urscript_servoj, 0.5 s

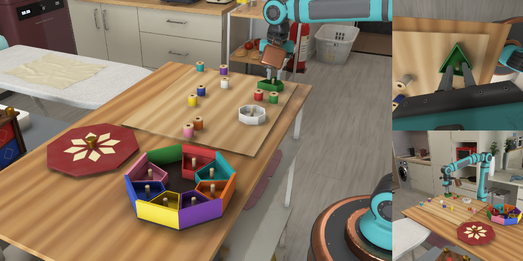R joints 16 -12 112 0 80 -117, 516 -128 54, 0 0 -100, -98 -20 0, 23. Base. Camera 288 1107 579, 34 -79 -52, -93 -38 -2
servoj([0.2761, -0.2049, 1.9530, 0.0033, 1.3933, -2.0489])
rq_move(203)
set_base([0.000, 0.000, 0.0000])

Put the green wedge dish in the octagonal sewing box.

servoj([0.2720, -0.2053, 1.9533, 0.0033, 1.3934, -2.0447])
set_base([0.000, 0.000, 0.0001])
